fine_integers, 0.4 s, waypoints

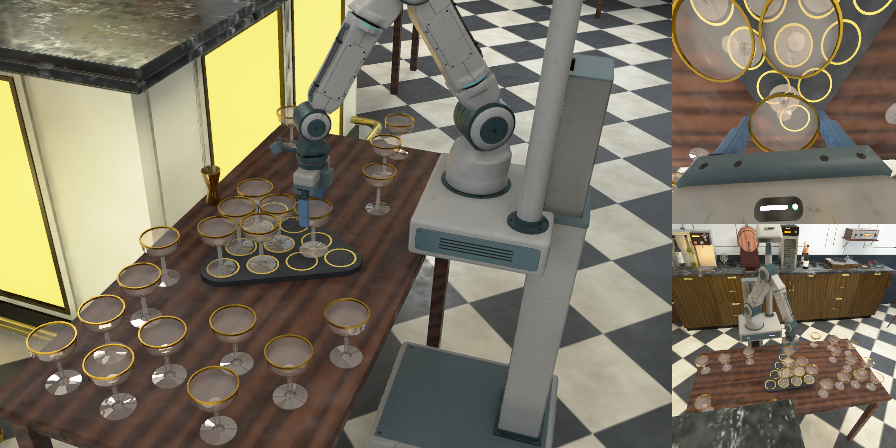R 396 220 147, 0 0 -100, -1 -100 0, 87. Base. Camera -89 1542 1015, 26 -80 -54, -95 -31 1
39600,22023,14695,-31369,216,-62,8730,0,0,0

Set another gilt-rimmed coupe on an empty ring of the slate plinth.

40676,24423,14359,-31337,173,-80,8233,-6,0,-1
